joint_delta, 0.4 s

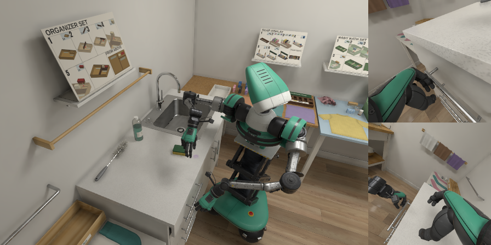R joints 102 71 -76 121 80 -64 36, 503 -182 304, 9 13 -99, 94 33 13, 69, tips 15 5 124, 24 89 125, 6 89 125, -10 41 66, -21 39 59. L joints 73 24 -86 83 38 -47 82, 590 -45 20, -1 -40 -92, -100 0 1, 12, tips 15 -33 124, 24 -60 125, 6 -60 125, -10 -40 66, -22 -39 60. Torso joints 229. Base. Camera 1203 375 1164, -60 -53 -59, -67 75 1

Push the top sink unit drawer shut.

R499501500500501501499500t500500500i500500500m500500500r500500500l500500500 L503475502475504501493502t500500500i501497501m500500500r500500500l500500500 B500500500
